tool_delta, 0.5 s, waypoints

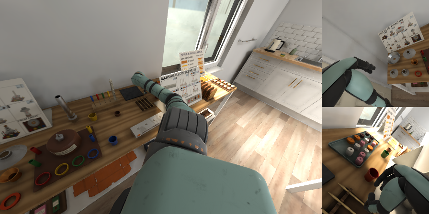R -51 527 697, -8 99 10, 79 0 62, 10, tips 14 23 91, 15 53 92, 5 37 62. L -397 99 -112, 0 100 0, 95 0 -30, 81, tips 13 10 103, 18 -89 104, 3 -90 105. Base. Head -73 42. Camera 618, 7 69 72, 100 -10 0

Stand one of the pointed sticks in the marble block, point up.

R497500523500500500496t501502500i500497499m500499500 L500500500500500500500 B500500500
